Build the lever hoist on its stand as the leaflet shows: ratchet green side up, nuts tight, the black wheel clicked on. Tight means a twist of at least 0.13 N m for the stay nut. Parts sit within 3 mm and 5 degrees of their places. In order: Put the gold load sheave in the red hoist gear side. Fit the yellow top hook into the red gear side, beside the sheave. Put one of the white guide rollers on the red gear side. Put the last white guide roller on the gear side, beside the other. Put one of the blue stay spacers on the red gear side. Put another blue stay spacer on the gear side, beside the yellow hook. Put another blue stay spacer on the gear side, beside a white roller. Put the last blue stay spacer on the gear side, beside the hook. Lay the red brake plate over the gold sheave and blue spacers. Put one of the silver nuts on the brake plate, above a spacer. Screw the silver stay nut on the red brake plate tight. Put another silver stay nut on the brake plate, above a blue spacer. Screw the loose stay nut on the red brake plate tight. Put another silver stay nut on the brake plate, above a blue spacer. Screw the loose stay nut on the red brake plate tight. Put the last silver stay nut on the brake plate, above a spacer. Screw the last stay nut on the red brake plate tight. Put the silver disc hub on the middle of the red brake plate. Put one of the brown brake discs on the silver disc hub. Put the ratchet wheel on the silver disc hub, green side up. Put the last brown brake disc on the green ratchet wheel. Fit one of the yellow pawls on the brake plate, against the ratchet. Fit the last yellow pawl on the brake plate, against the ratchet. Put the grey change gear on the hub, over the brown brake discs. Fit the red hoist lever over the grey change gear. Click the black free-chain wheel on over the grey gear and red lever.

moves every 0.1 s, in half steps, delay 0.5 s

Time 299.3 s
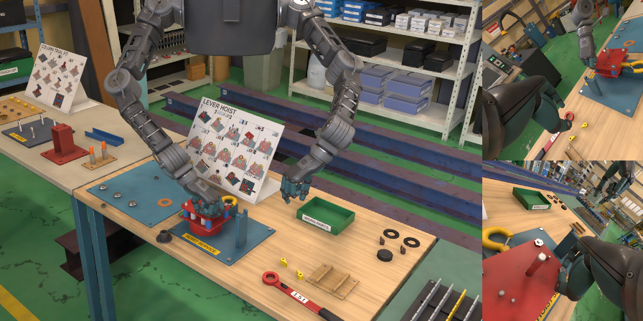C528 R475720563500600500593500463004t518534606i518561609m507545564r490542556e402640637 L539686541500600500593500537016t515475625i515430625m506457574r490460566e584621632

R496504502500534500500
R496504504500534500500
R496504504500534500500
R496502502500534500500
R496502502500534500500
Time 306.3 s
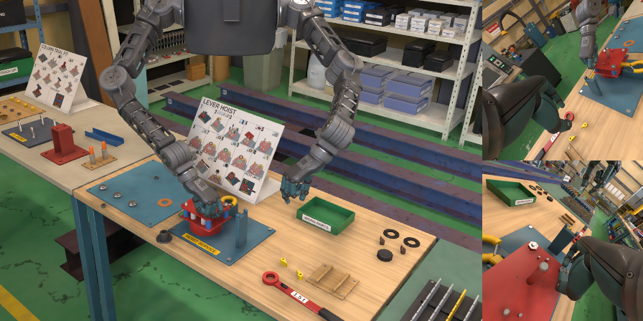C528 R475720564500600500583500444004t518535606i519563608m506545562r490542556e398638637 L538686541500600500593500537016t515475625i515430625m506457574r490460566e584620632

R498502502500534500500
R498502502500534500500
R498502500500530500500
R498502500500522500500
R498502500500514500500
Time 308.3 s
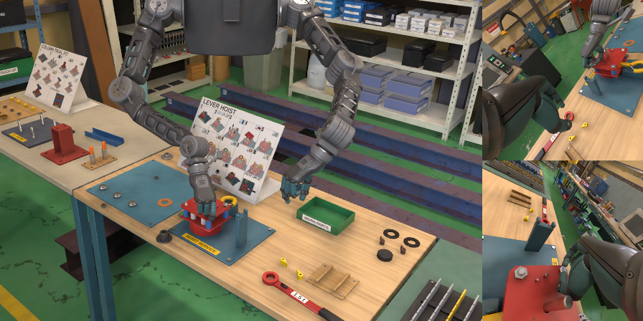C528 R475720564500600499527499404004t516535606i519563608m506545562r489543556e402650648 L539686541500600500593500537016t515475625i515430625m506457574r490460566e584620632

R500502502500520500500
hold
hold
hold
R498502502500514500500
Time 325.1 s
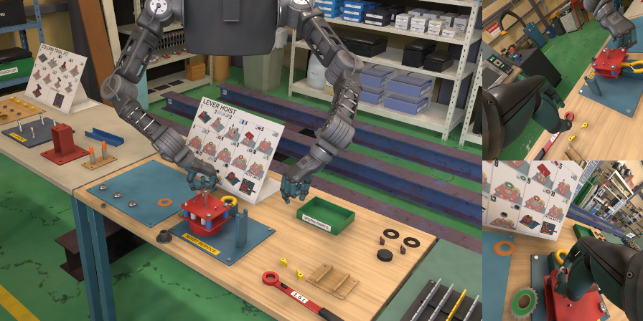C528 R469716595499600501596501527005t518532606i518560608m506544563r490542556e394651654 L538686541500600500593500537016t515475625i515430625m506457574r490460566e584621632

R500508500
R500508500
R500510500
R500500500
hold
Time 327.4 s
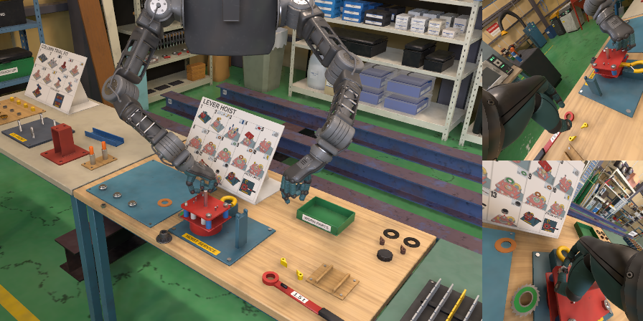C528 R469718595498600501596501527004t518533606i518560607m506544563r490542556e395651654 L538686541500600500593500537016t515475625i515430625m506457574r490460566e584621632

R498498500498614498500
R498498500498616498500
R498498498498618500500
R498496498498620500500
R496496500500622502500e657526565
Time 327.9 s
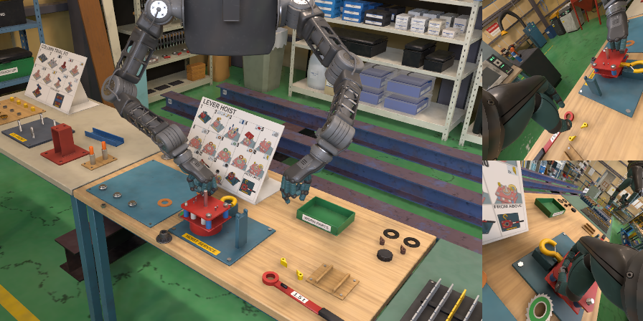C528 R468719595499600503587503451005t518533606i518560608m506545562r490543555e390656669 L539686541500600500593500537016t515475625i515430625m506457574r490460566e584620632

R496496500498594502500e613510531
R498498498498550502500
hold
hold
hold
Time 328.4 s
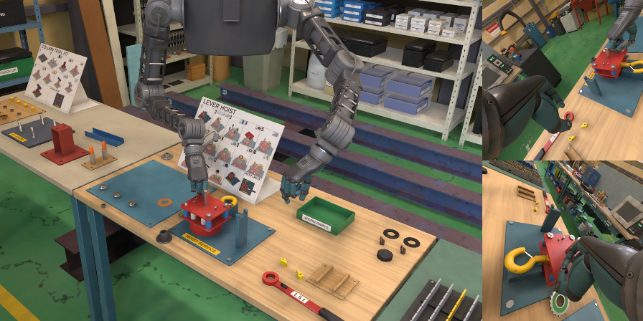C528 R468719595502600502507502400005t518533606i519560608m506545562r490543555e413668694 L538686541500600500593500537016t515475625i515430625m506457574r490460566e584620632

R498498498500494500500t501504498i501494497e483500494
R498498500500480500500t500501499i500498499e461500490
R498498500500442502500t500499500i500501500
R500500500498402502500t500496501i500503500e367480454
R498500498498382500500t499494500i499506499m500500501r500500501
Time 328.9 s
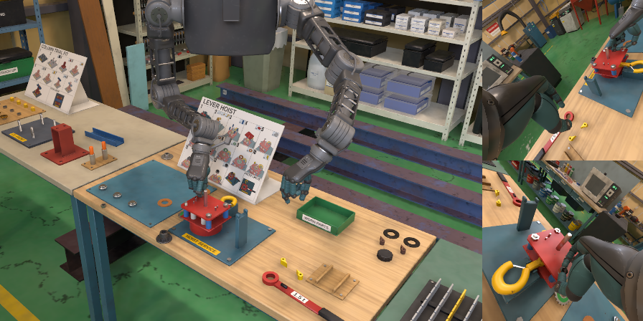C528 R468719596502600501475502403005t518533606i519560608m506545562r490543555e428669698 L538686541500600500593500537016t515475625i515430625m506457574r490460566e584620632

R498500498498380500500t499494501i499506499m500499505r500498505
R502500500500386498500t499498500m500498507r500499505
R502500500500390498500i499500500m500498508r500499505
R500500498500394498500m500500506r500499505e450444400
R500498498500394498500t500501500m500500504r500499505
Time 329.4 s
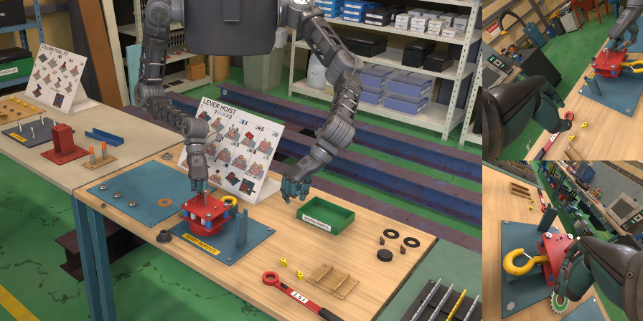C528 R468719596500600501521501402009t518530606i519563608m506545562r490543555e413668694 L539686541500600500593500537016t515475625i515430625m506457574r490460566e584621632

R502498500502398498500r500499504
R502498498500408498500
R504498500500424496500t501505500i501495500m500500501
R504498502502448498500t500505500
R502500500502472500500i500499500
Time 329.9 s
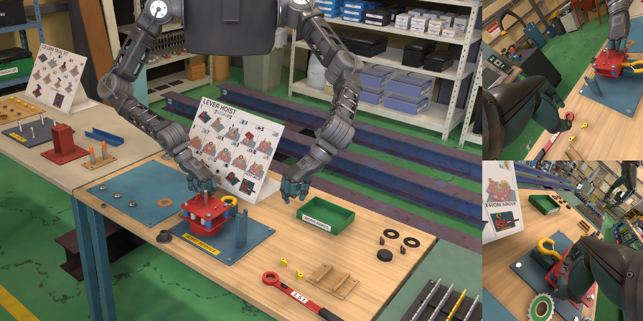C528 R468719595499600500592501461013t517527607i517567608m506543572r490541563e387654669 L538686541500600500593500537016t515475625i515430625m506457574r490460566e584620632

R500500498500494500500
R498500500500514500500t500499500i500499500
R498500502502552500500t500498499i500496499m500500499r500500499
R498500500502590500500t501500498i501495498m500500497r500500497e469520571
R496500502500608500500t500502499i501495498m500500497e475530591
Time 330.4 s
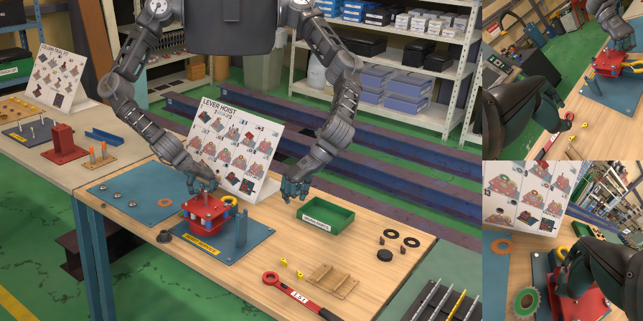C528 R469719595500600500597500524007t517531607i518563608m506543574r490540566e392649654 L538686541500600500593500537016t515475625i515430625m506457574r490460566e584620632

R496500502500610500500t500503499i501495498m500500497r500500497
R496498500498608500500i501495498m500500497r500500497e517544595
R496498498498606500500t501503498i501494497m500500497r500500497
R496500500498608500500i501493497m500500497r500500497
R496500500500612500500t500503499m500500497r500500497
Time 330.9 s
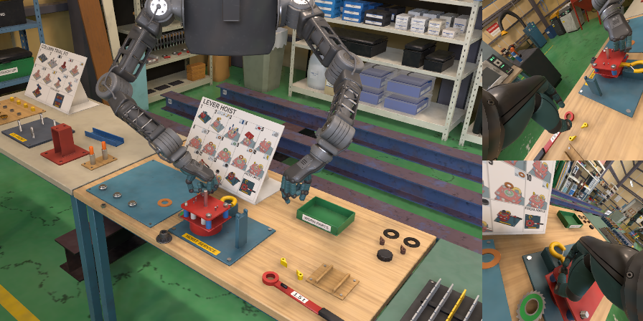C528 R469719595500600501599500484006t518531605i518562608m506543572r490540564e389651659 L538686541500600500593500537016t515475625i515430625m506457574r490460566e584620632

R496500502500616500500t500505499i501491497m500500497
R496500502500604500500t500506498m500500497r500501498e614528553
R496500502500584502500m500501498e563512510
R496502502500554502500m500501498r500501499e523502486
R496502502498530502500t500505498i501493497e507502485
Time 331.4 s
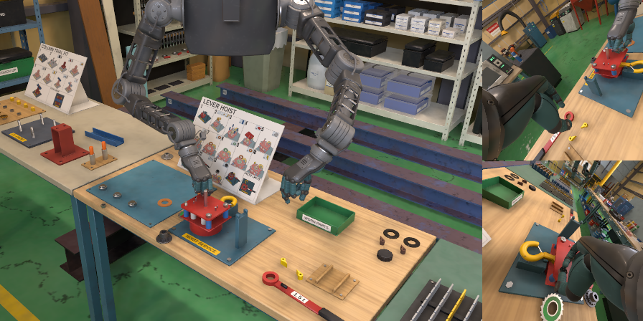C528 R468719595500600501547500412004t518533605i518561608m506543567r490541560e396662683 L538686541500600500593500537016t515475625i515430625m506457574r490460566e584621632

R496502502500508502500t500502499i501498499m500499500
R496502502500490502500t500499500i500501500m500499501
R498504500500448500500t500496501i500503500
R500504500500404500500t499494501i499506500e380468459
R498500500500382500500t499497500i499504500
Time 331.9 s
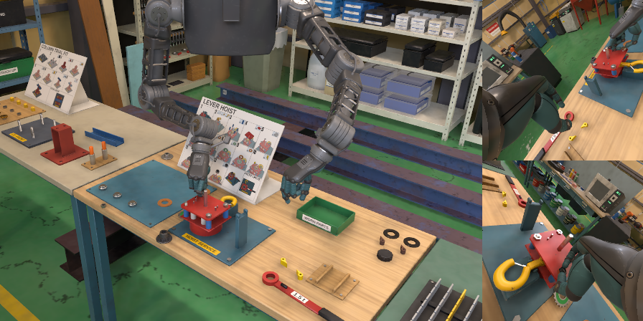C528 R468719596501600500479500402005t518533606i518561608m506544563r490542557e417669693 L539686541500600500593500537016t515475625i515430625m506457574r490460566e584621632

R500498498500384500500
R504500500500390498500t500500499
R502500498500398498500
R498498498500404498500m500500505r500499504
R500498498502406498500t500500501m500500506r500499505
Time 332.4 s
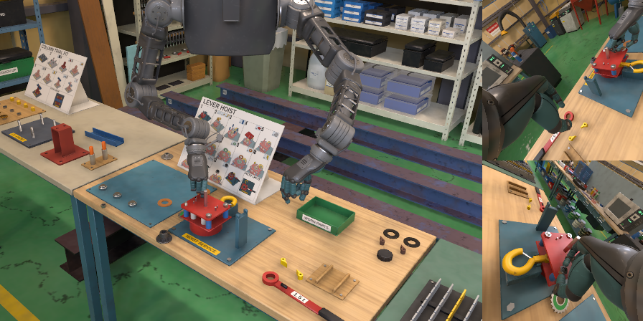C528 R468720596499600500519500402011t518528607i518565608m506543564r490542557e406666689 L538686541500600500593500537016t515475625i515430625m506457574r490460566e584621632

R502498498502404498500m500500506r500499506
R504498498502406498500i500500499m500500504
R504498500502416498500
R504498500500432498500t500505500i500499499m500500503r500500503
R502498500500456498500
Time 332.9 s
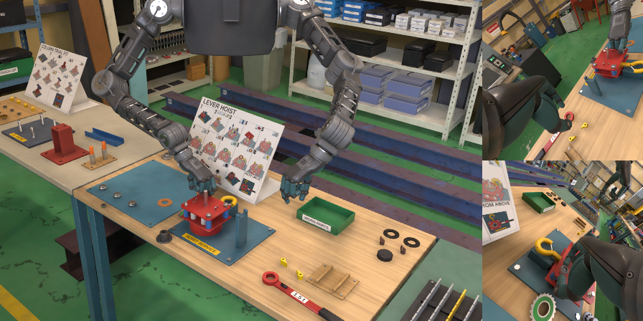C528 R468719595499600499588501453012t518528606i517566608m506543567r490541559e383650666 L538686541500600500593500537016t515475625i515430625m506457574r490460566e584621632

R502500500500476500500
R500500500
hold
hold
Rt500499499i500498499r500500499
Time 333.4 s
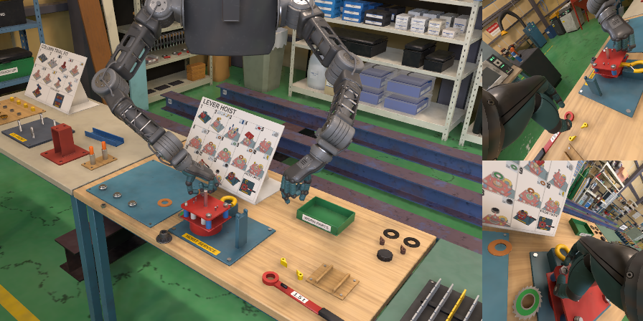C528 R469719595500600499598500521009t518530607i517566607m506543573r490540565e388644650 L538686541500600500593500537016t515475625i515430625m506457574r490460566e584621632

Rt499500500i501497500r499500500
R500500500502504500500t500502500i501496501
R500500500502538500500i500496501
R500502502500582500500t500502500i499500500r501500500e464520566
R498500504500606500500t500500499i500498499e476548605
R498500502500608498500t500502498i501495497m500500498r500500498e499558615
R498500500500604498500t501505497i502491496m500500497r500500497e518556607
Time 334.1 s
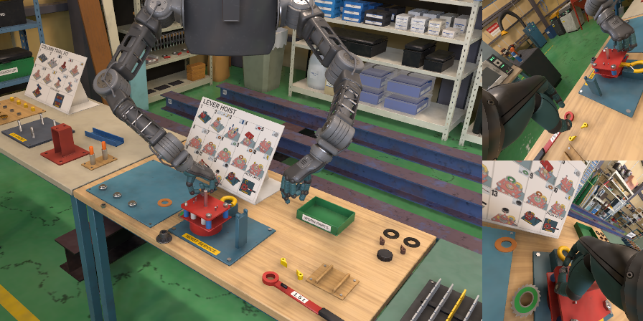C528 R469719595500600500596500527006t517533606i518564607m506543574r490540566e390644648 L538686541500600500593500537016t515475625i515430625m506457574r490460566e584621632

R496498498498604500500t501506497m500500497r500500497
R496498498498606502500t501506497i501491496m500500497r500500497
R498498500498610502500m500500497r500500497
R498498500500614500500m500500497r500500497
R496500502500608500500t500506498m500500497r500500497e629542572
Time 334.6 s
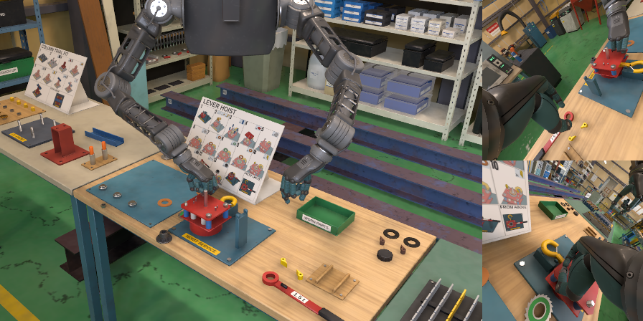C528 R469719595500600501590500456005t517533606i518563608m506543573r490540565e386652665 L539686541500600500593500537016t515475625i515430625m506457574r490460566e584621632

R496500502500596502500m500500497r500501497e589522526
R496500502500570502500e541508490
R496500500500542502500m500500497r500501498e512502481
R498502500500516502500t500503499i501496498m500500499r500500499
R498502500500498502500t500500499i500501500m500500501r500499501
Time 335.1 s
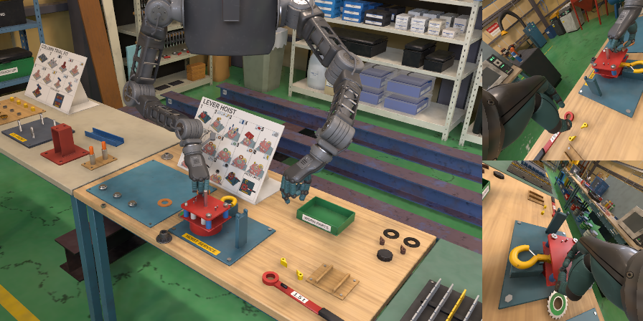C528 R468719596501600501519500402004t518534606i518562608m506543568r490541560e404666689 L538686541500600500593500537016t515475625i515430625m506457574r490460566e584621632

R498504500500460502500t500498501i500503500m500500502e448488485
R500504500500416500500t499495501i499505500
R498502498500388500500
R500498498500384498500m500500502r500500502
R502498498500388498500t500499499m500500505r500500504
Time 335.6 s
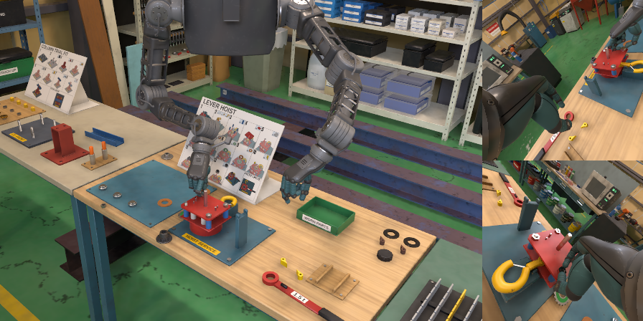C528 R468719596500600500476500403004t518534606i518562608m506543564r490541557e416668691 L538686541500600500593500537016t515475625i515430625m506457574r490460566e584621632

R500500498500396498500m500500505r500500505
R500500498500402498500t500499500m500500504r500500504
R500500498500406498500m500500503r500500503
R502498498500406498500r500500502
R502498498502408498500r500500502
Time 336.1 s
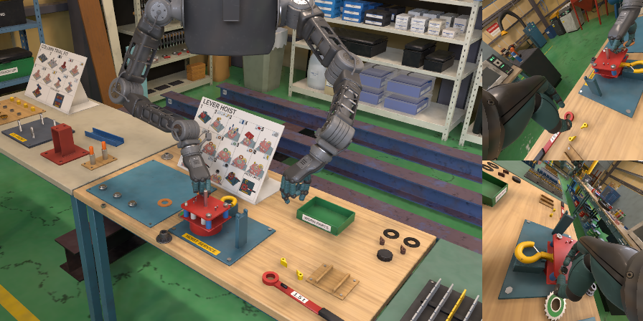C528 R468720596499600500550501413011t518529607i517567608m506543567r490541559e394661681 L538686541500600500593500537016t515475625i515430625m506457574r490460566e584621632

R504498500502414498500
R504498500502424498500t500505500m500501501
R504498500500446500500
R502498500500470500500
R500500502500492500500
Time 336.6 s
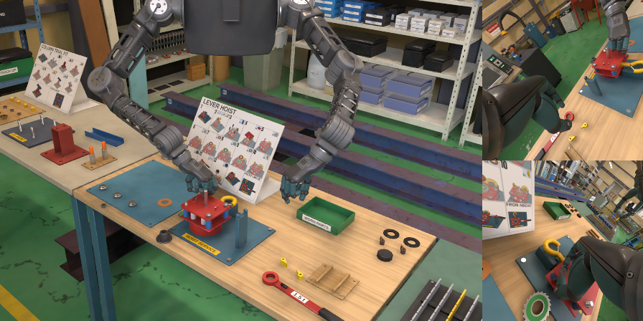C528 R468720595499600499598500478012t518528606i517567608m506543573r490540565e382646659 L538686541500600500593500537016t515475625i515430625m506457574r490460566e584620632

R498502500500512500500
R498502500500550502500t500501500
R500500502502586500500t500498499i500498499e469526571
R502498504502604498500t500500498i501495498m500500498r500500499e486556610
R500498502500606498500t500504497i501493497m500500497r500500497e509568620
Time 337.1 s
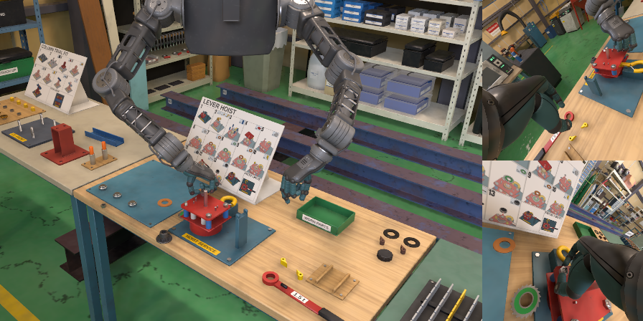C528 R469719595500600500597500526008t518533606i517567608m506544574r490540566e389644648 L538686541500600500593500537016t515475625i515430625m506457574r490460566e584620632

R498498500498606500500t500506498i501493498m500500497
R496498496498606500500i501494498m500500497r500500497e546558604
R496498498498606500500t501505498m500500497r500500497
R498500500500612500500t501505498i501494498m500500497
R496500500500616502500t501506498i501493498m500500497r500500497
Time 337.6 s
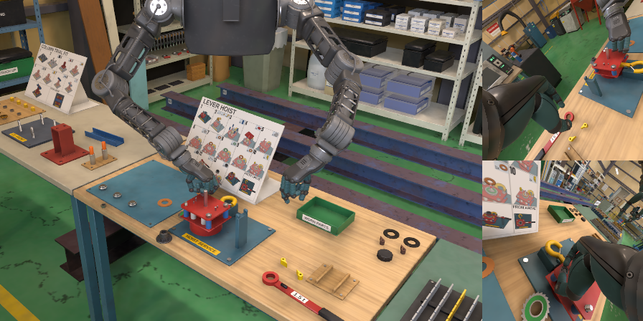C528 R469719595500600501595500469006t518533605i518564607m506544573r490540565e385649660 L538686541499600500593500536016t515475625i515430625m506457574r490460566e584620632

R496500500500606502500m500500497e616534557
R496500500500588502500t500507497i501493497m500500497r500501497e569514511
R496500500498560502500e527504485
R496500500498536502500t500506497i501494497m500500498e508502483
R496502500500512502500t500503499i501497499m500500499
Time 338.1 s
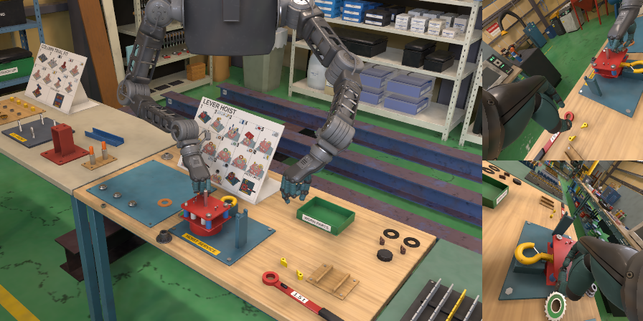C528 R468719596501600501533501405004t518534605i518563607m507544568r490541561e399664686 L538686541500600500593500537016t515475625i515430625m506457574r490460566e584621632

R496502498500494500500t500499500i500501500m500500501r500499501
R498502498500456500500t500497500i500503500
R498504498500412500500t499496501i499505500e392470464
R498502498500386502500
R498498498500382500500t499497500i499501500m500500504r500500503
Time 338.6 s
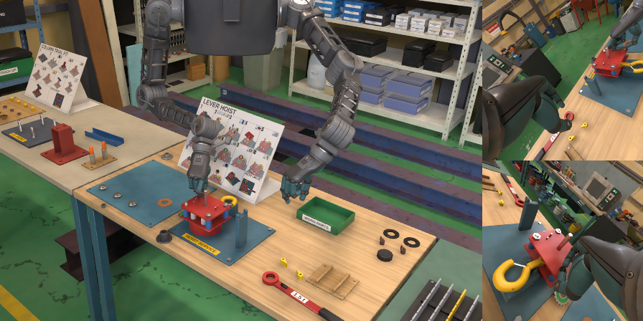C528 R468719596500600500476500403004t519534606i518562607m507544564r490541557e416668691 L539686541500600500593500537016t515475625i515430625m506457574r490460566e584621632

R504498500500388498500m500500506r500500505
R502498500500396498500m500500506r500500506
R500500498500402498500t500499500m500500505
R500500498502406498500r500500503
R502498498502406498500
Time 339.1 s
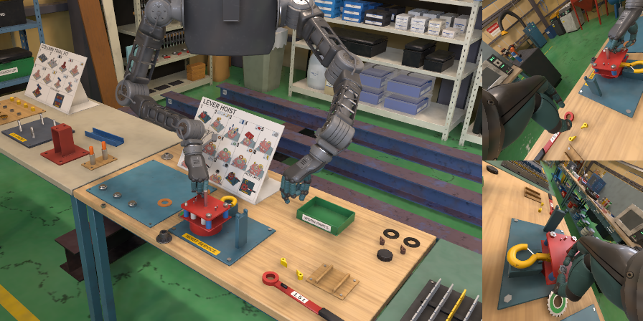C528 R468720596499600500534501406010t518530607i517566607m507544565r490540558e399663684 L538686541500600500593500536016t515475625i515430625m506457574r490460566e584621632

R502498500502408498500
R504498500502414498500
R504498500500426498500t500505500
R504498498500450498500
R500500500502472498500
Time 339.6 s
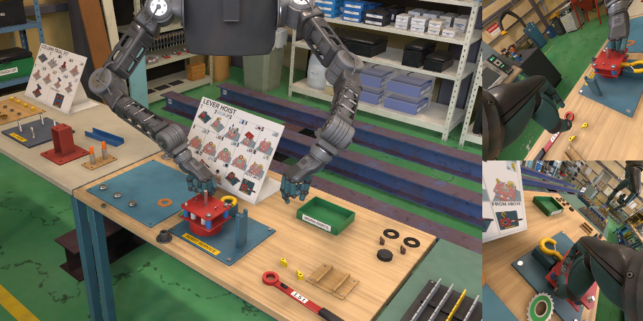C528 R468720595499600500593501464012t518528606i517566608m507544574r490540565e382647662 L538686541500600500593500537016t515475625i515430625m506457574r490460566e584621632

R500500502502488500500
hold
Rt500501500
Rt500498500i500498500
Rt500501499i501496499m500500499r500500498
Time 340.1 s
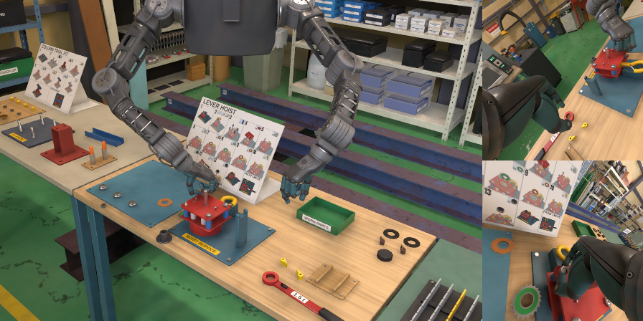C528 R469719595500600500597500524008t518532606i517566608m507544574r490540566e389644649 L538686541500600500593500537016t515475625i515430625m506457574r490460566e584621632

Rt500504497i501493497m500500497r500500497
R500500500500524500500t500507497i501493497r500500497
R498500500500566500500i501494498m500500497r500500497
R498500500500598500500m500500497r500500497e468534587
R498500500500604500500m500500497r500500497e490556609
R498500500500602498500i501493497m500500497r500500497e508560608
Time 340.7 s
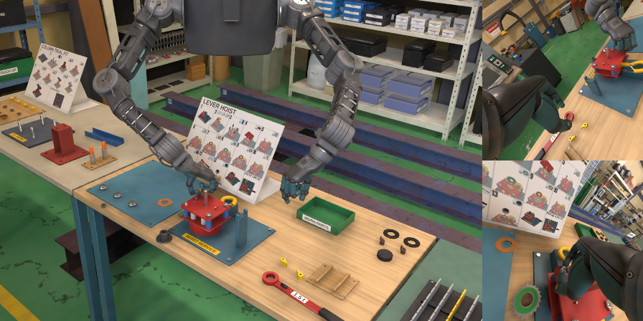C528 R469719595500600500596500527006t518533606i518564607m507544573r490540565e390644648 L538686541500600500593500537016t515475625i515430625m506457574r490460566e584621632

R498500500500602500500t501506498m500500497r500501497
R498500498500604500500
R498500498500608500500i501492497m500500497r500501498e582564603
R496500498498612500500
R496500500500612502500
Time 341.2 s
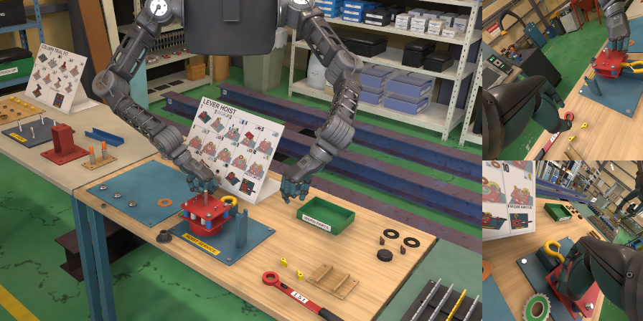C528 R469719595500600501593500464004t517535605i518563607m507544568r490540560e385649662 L538686541500600500593500537016t515475625i515430625m506457574r490460566e583620632

R496500500500602502500m500501499r500501499e615532551
R496500500500584502500e571514509
R496500500498556502500e529504487
R496500500500528502500t500505498i501495498
R496502500500504502500t499502499i500499499e493500491
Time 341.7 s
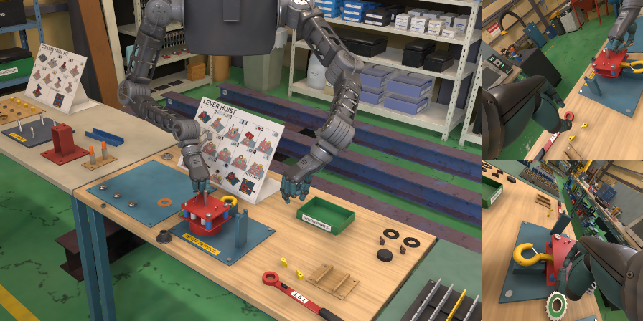C528 R468719596501600500528500404004t519534606i518562608m507544564r490542557e400664686 L539686541500600500593500537016t515475625i515430625m506457574r490460566e584621632

R498502498500482500500t500499500i500502500e471496491
R498504498500438500500t500496501i500504500
R498504498500398500500t500495502
R498500498500382500500t500497500
R502498500500384500500t499498499m500499504r500499504
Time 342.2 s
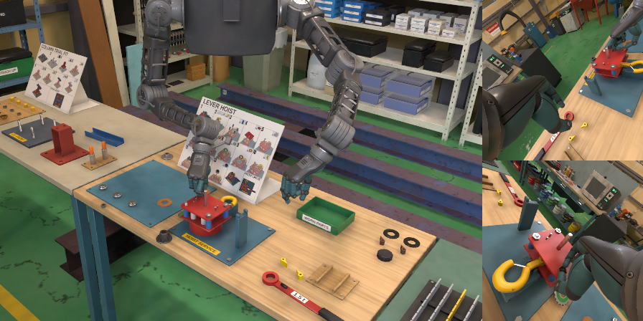C528 R468719596500600500476500403004t519534606i518562608m507545563r490543556e416668692 L539686541500600500593500536016t515475625i515430625m506457574r490460566e584620632

R504500500500390498500m500499506r500499505
R500500500500398498500m500499506r500499505
R498498498502404498500t499499500m500500505r500499505
R500498498502406498500m500500504r500499504
R502500498502406498500m500500503r500499503
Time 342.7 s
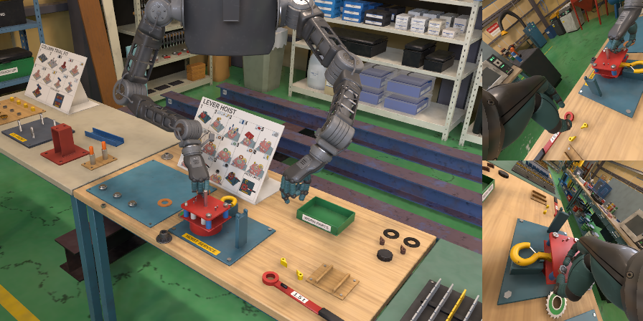C528 R468720595499600500541501409011t519530607i518566608m507545563r490543556e397663683 L538686541500600500593500536016t515475625i515430625m506457574r490460566e584621632

R502500500500410498500i499500500
R502498500500418498500
R502498500502434498500t500505500i500495500m500500501r500500501
R502498498502458498500
Ri501495500r500500501
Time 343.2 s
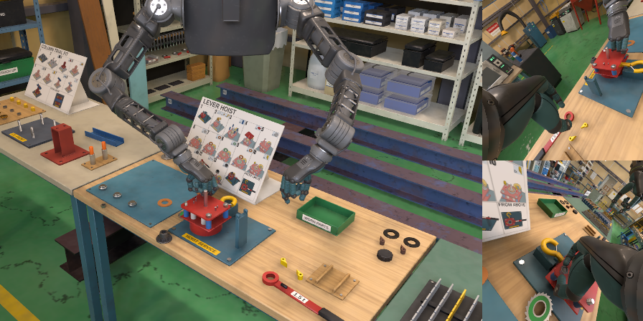C528 R468720595499600500595501470012t517528606i518566608m507543572r490541564e383647660 L538686541500600500593500537016t515475625i515430625m506457574r490460566e584621632

R500500500500500500500i500501499
R498500500500528500500e481496512
R498500502500568500500t500498500i500497499e467510549
R498500504502598500500t501501498i501493498m500500499r500500498e475542595
R500500504500608498500t501504497i502491497m500500497r500500497e499566621
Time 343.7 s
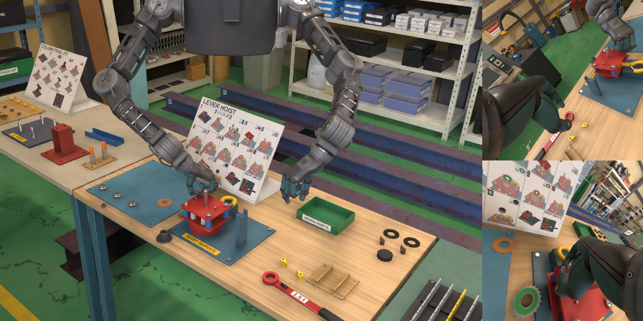C528 R469720595500600500597500525006t517532606i518563608m507543574r490540566e389644649 L539686541500600500593500537016t515475625i515430625m506457574r490460566e584621632

R496500500500606500500t501505497i502491496r500500497e517564615
R494500499500606500500t501507497i501491496m500500497r500500497
R494498499500606500500t501506498m500500497r500500497
R494498501498608500500m500500497r500500497e592562606
R496498500498614500500m500500497r500500497
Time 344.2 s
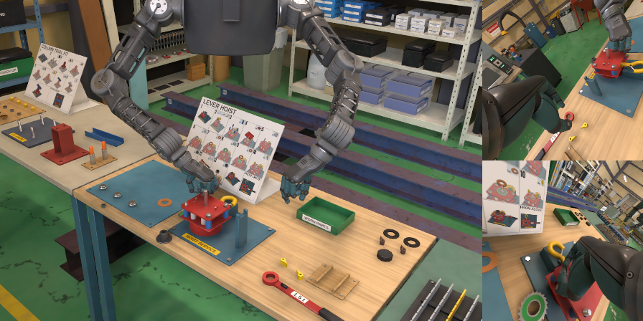C528 R469720595500600501597500478006t517532606i518562608m507543573r490540565e385647657 L538686541500600500593500536016t515475625i515430625m506457574r490460566e583620632

R496500502500614502500m500500497r500501497e634546582
R496500502500598502500e596524533
R496500502500574502500m500500497r500501498e546508496
R496500502500546502500e516502482
R498502502500524500500t499504498i501494497m500500499
